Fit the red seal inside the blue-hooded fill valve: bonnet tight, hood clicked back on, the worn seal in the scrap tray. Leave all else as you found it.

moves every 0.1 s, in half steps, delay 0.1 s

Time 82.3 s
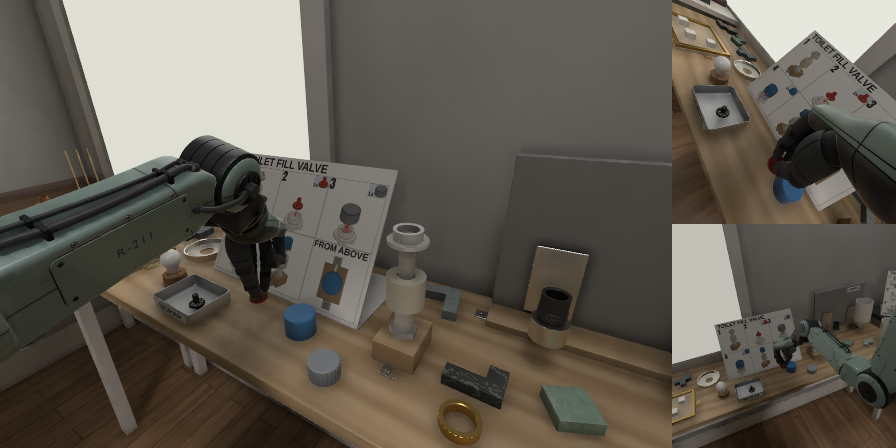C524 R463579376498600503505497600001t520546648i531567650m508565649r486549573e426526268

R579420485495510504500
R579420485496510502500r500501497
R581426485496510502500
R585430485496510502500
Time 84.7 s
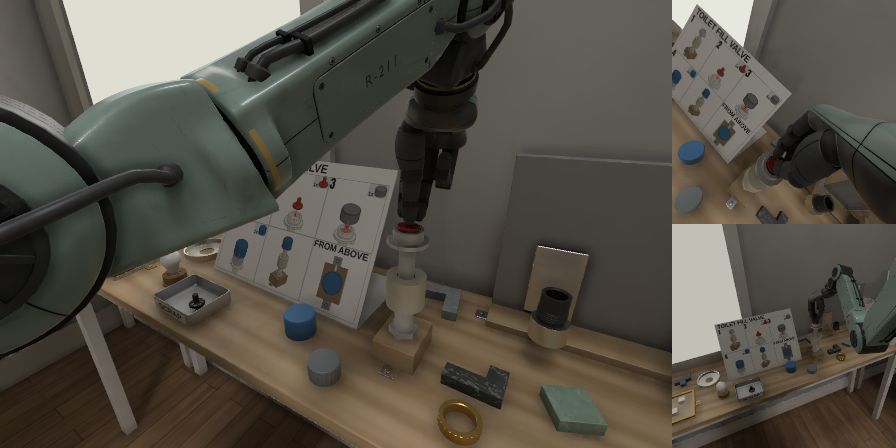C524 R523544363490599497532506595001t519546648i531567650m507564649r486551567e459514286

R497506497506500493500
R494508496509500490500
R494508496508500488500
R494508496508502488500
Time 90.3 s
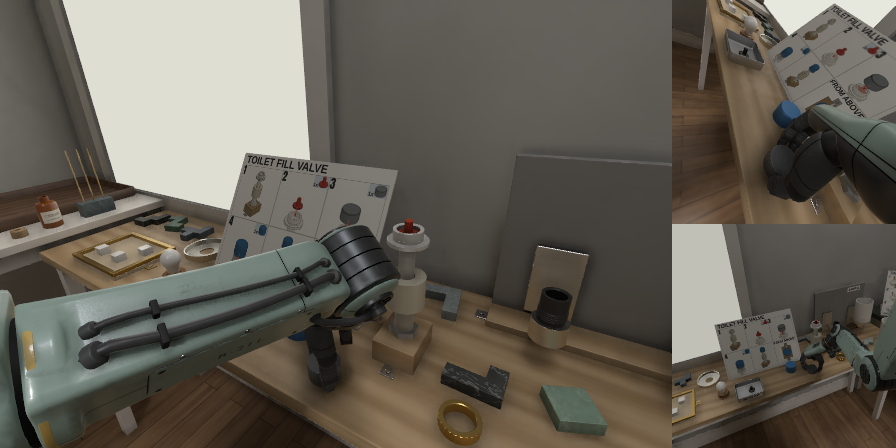C524 R490601352500600500481500598047t519522649i531589650m508588649r486548580e437524270

R500486500500494500500t503531492i499485497m499488496
R501470502500488500500t502527493i499486497r500500496
R502456504500482500500t502524494i498485497m500487496r500500497
R508438508500476500500t501521495i498486497m500489497r500500497
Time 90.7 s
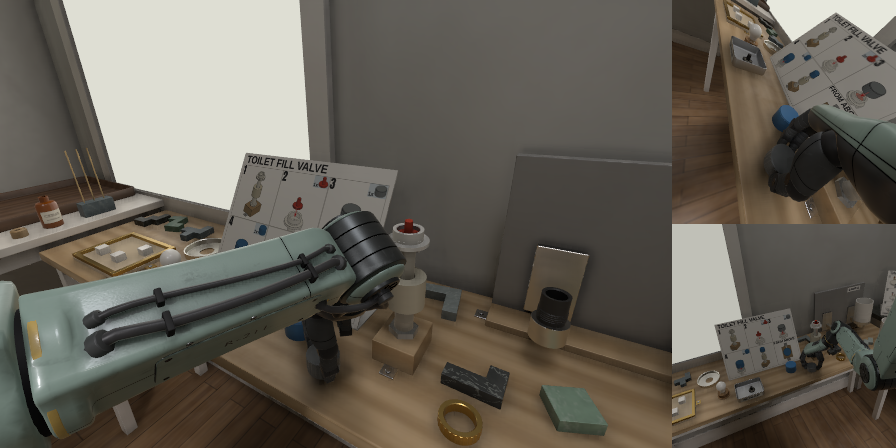C524 R490596352500600500475500597043t520526648i531589650m508587649r486549575e437524270

R513422514498474501500t501519496i499488498m500490498r500501497
R518410523498472501500t501516497i499490498m500492498r500501497
R524404529499472503500t501514497m500493498r500501497
R526400530499472503500t501513498i499492499m500494498r500501497
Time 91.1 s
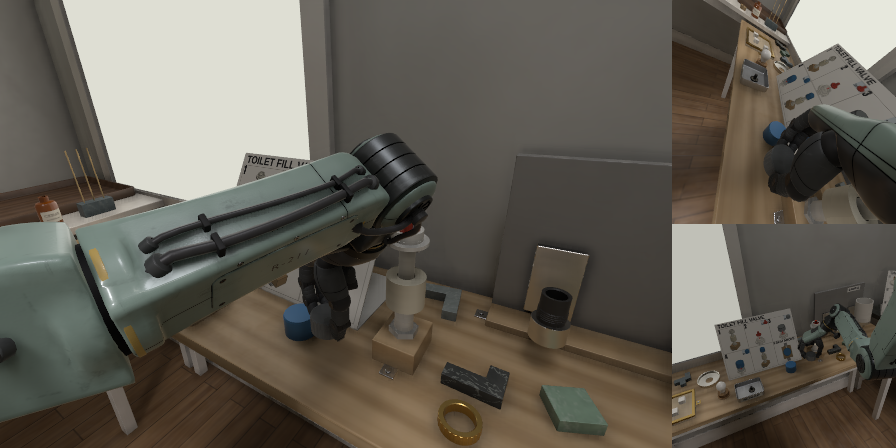C524 R493579355501600500456500590043t519525648i531588650m508587650r486549571e443522275

R526396530500474500500t501512498r500501497
R526396530500474500500m500495499
R526398530499472503500i499493499r500501498
R532404528499474503500t501512498r500501499
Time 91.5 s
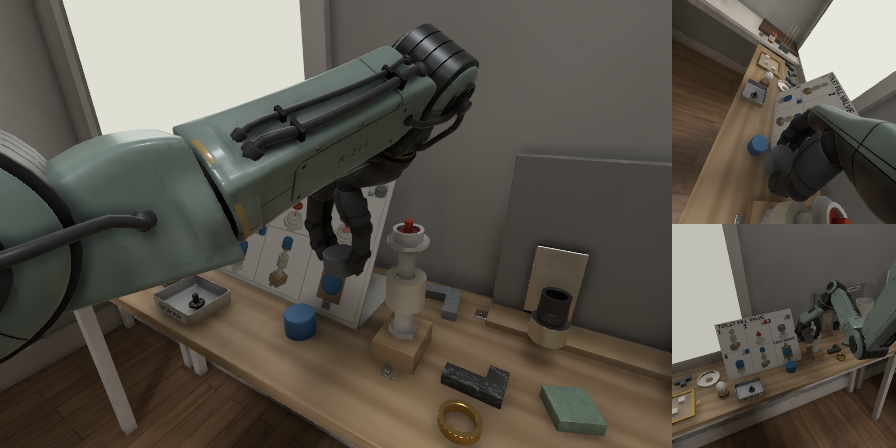C524 R499557362501600500438500579044t519525649i531588650m508587649r486551568e455516285

R542414521498478501500
R559432509498484501500t501511498
R572450499500486500500
R573474492500488500500
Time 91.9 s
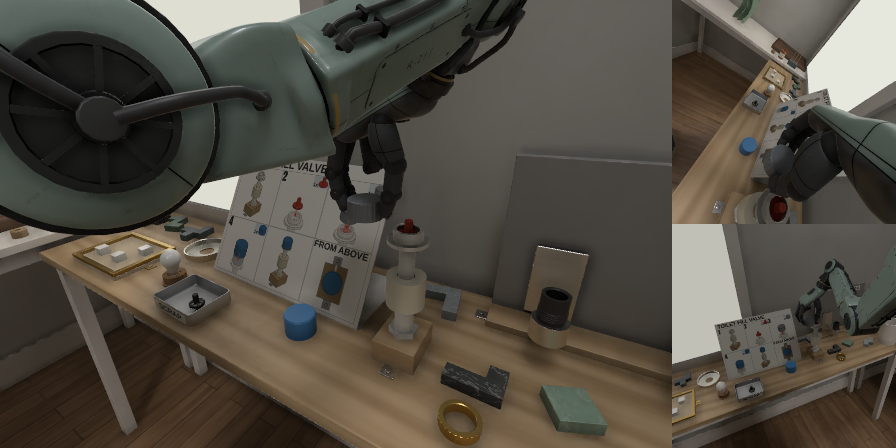C524 R510540365500600500427500568044t519524648i531588650m508587650r486551567e469505295

R568492490500486500500
R547510493500478500500
R527520497500472500500
R508524499499472498500
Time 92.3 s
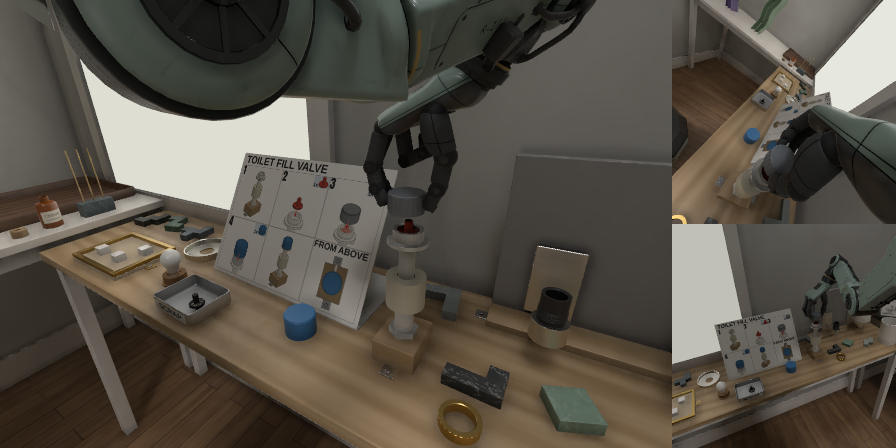C524 R522539363499600500418499557044t519524648i531588650m508587650r486551567e481493300

R500522500499472498500
R497518499499480498500
R500508500502488499500
R502504499
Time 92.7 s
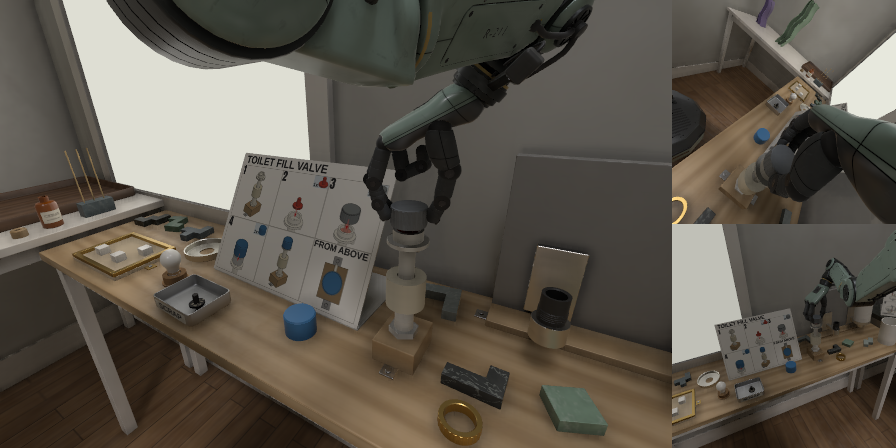C524 R523544363500600500409500542044t519524648i531588650m508587650r486551567e484487304

hold
R500500500
hold
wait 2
R501502502
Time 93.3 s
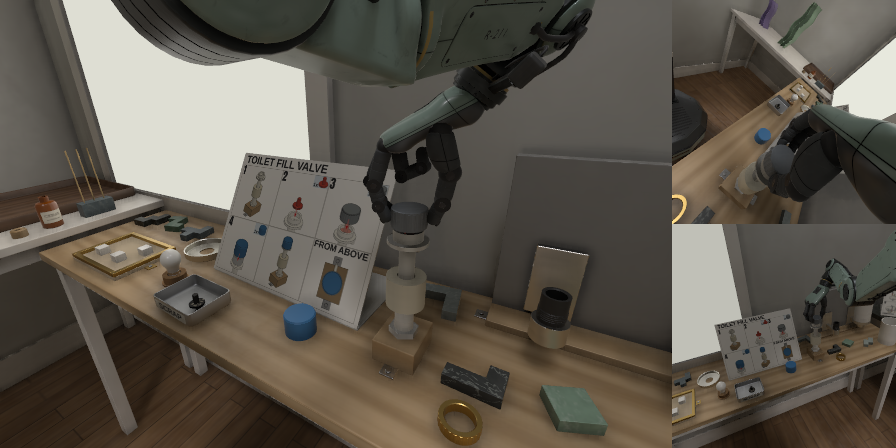C524 R523544363500600500409500540044t519524648i531588650m508587650r486551567e484486304

R501504502
R501506502
R500508500
R498508501
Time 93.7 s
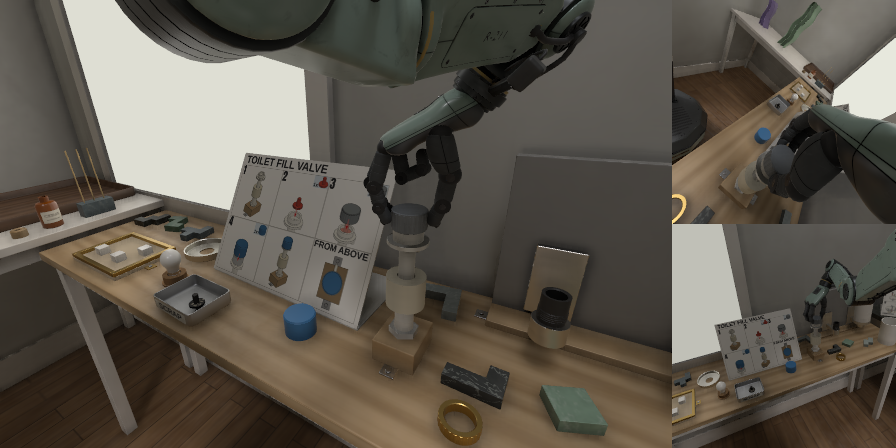C524 R523545364500600500409500540044t519524648i531588650m508587650r486551567e485486304

R500506500
R500504500
hold
hold
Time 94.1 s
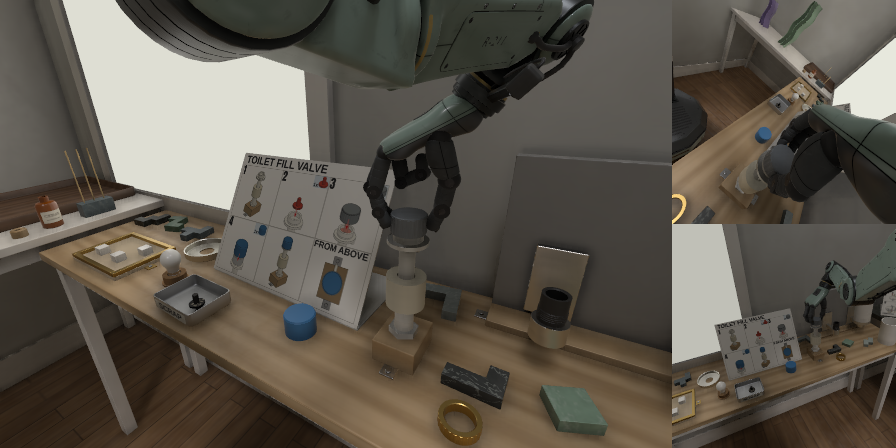C524 R523546364500600500409500540044t519524648i531588650m508587650r486551567e485486304

R500502500500514500500
R499502498500532500500
R499502498500552500500
R500502500500566500500
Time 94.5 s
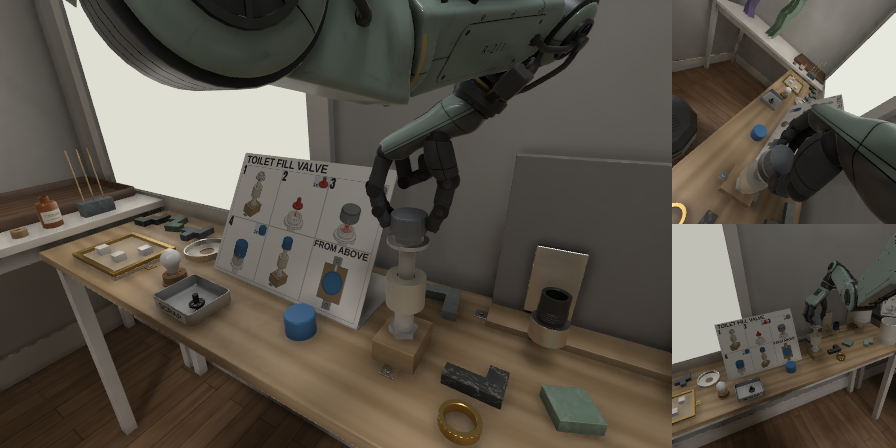C524 R523547364500600500416500555044t519524648i531588650m508587650r486551567e483490302

R500502500500574500500
R500502500500578500500
R500502500500582500500
R498502501500584500500
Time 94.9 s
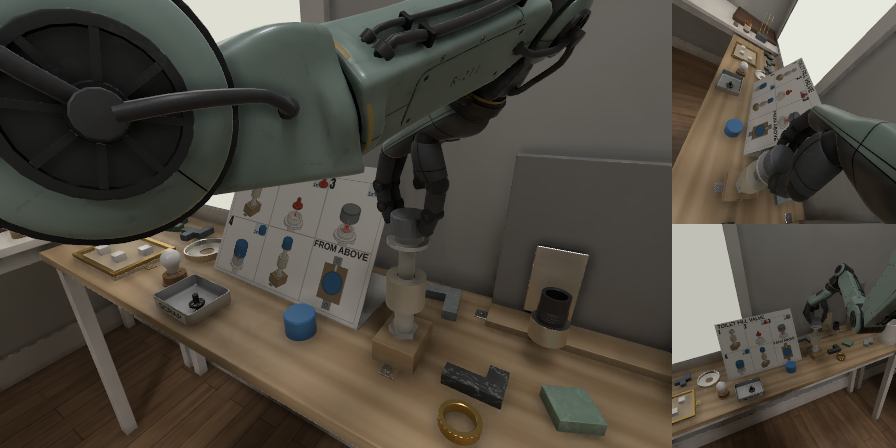C524 R523547363500600500459500591044t519524648i531588650m508587650r486551567e472504292

R498502501500582500500
R500502500501578497500
R500502500499574498500
R498502501500572500500
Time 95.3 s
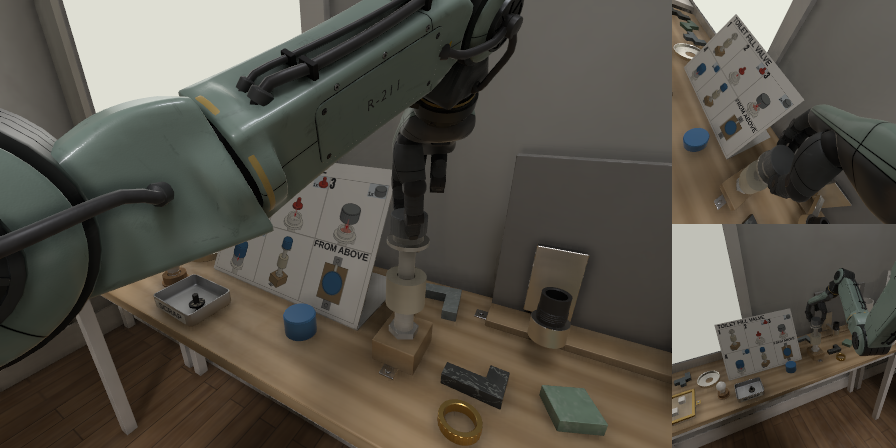C524 R523547363500600500518500598044t519524648i531587650m508587649r486551567e459514284

R498502501499572498500
R500502500499572498500
R501502502499570498500
R499500503499570498500
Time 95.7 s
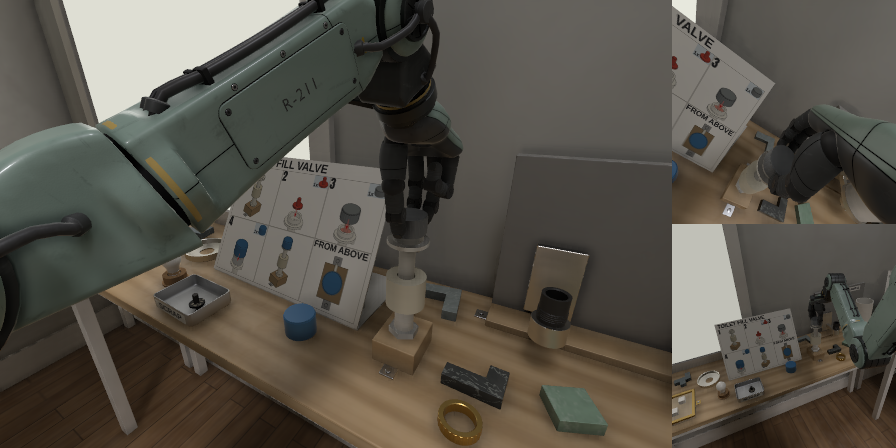C524 R523547363499600500566500575044t519524648i531587650m508587649r486551567e449519282

R501500502499570498500
R501502502500570500500
R501500502500570500500
R501500502497574499500
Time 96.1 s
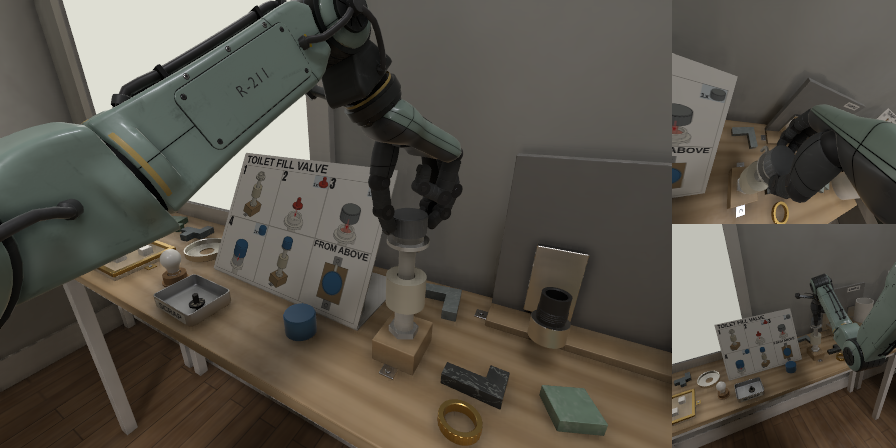C524 R523547363499600501595500532044t518524648i531587650m508586649r486551567e445519286

R501502502497576499500t503513498
R501500502498578501500
R501500502498580501500
R501500502497582499500t502510499i499495499m500497499
